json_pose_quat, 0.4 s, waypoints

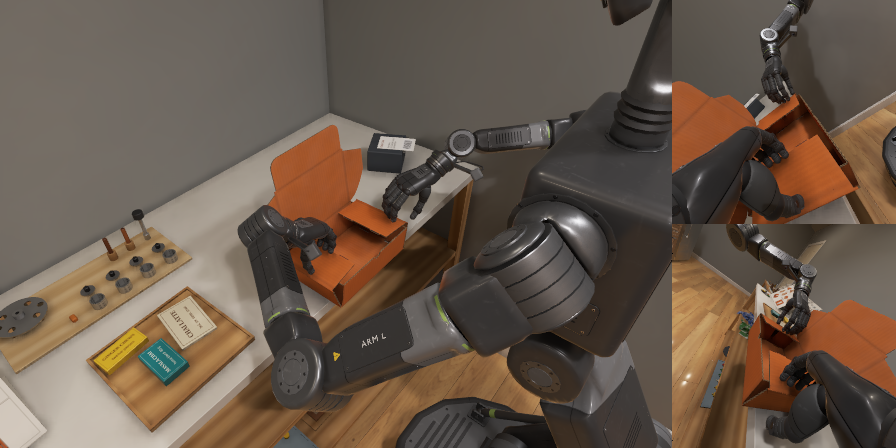R 416 -152 907, 15 29 -95, 34 88 32, 51, tips 15 14 125, 21 80 125, 4 80 125, -12 81 122, -27 82 109. L 469 102 920, 1 -17 -99, -7 98 -17, 53, tips 16 -10 125, 21 -77 125, 4 -78 125, -12 -79 122, -27 -81 109. Base. Camera -68 613 1639, 53 -56 -64, -75 -66 -5
{"right": {"position": [0.416, -0.152, 0.907], "rotation": [0.045, 0.185, 0.969, 0.159], "gripper": 0.051, "thumb": [0.015, 0.014, 0.125], "index": [0.021, 0.080, 0.125], "middle": [0.004, 0.080, 0.125], "ring": [-0.012, 0.081, 0.122], "little": [-0.027, 0.082, 0.109]}, "left": {"position": [0.469, 0.102, 0.920], "rotation": [0.003, -0.037, 0.996, -0.084], "gripper": 0.053, "thumb": [0.016, -0.010, 0.125], "index": [0.021, -0.077, 0.125], "middle": [0.004, -0.078, 0.125], "ring": [-0.012, -0.079, 0.122], "little": [-0.027, -0.081, 0.109]}, "base": [0.000, 0.000, 0.000]}

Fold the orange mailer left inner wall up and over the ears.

{"right": {"position": [0.418, -0.152, 0.904], "rotation": [0.045, 0.185, 0.969, 0.155], "thumb": [0.016, 0.014, 0.124], "index": [0.021, 0.079, 0.125], "middle": [0.004, 0.080, 0.126], "little": [-0.027, 0.083, 0.109]}, "left": {"position": [0.466, 0.108, 0.921], "rotation": [0.005, -0.038, 0.997, -0.065], "thumb": [0.010, -0.012, 0.124], "index": [0.022, -0.080, 0.126]}}
